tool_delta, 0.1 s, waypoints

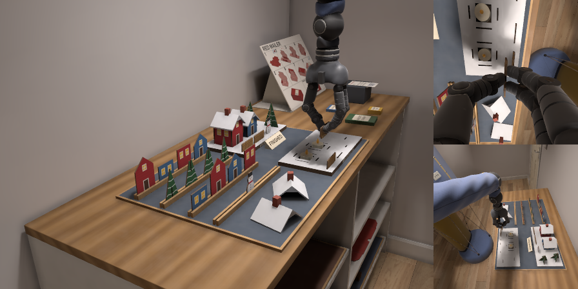R 284 375 1077, 2 100 -3, 84 -3 -54, 0, tips 0 -11 175, 15 8 178, -15 9 177. Base. Camera 513, -1 37 93, 100 4 0

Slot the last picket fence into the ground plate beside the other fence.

R563519532499501500500t500523488i500481491m500482491 B500500500
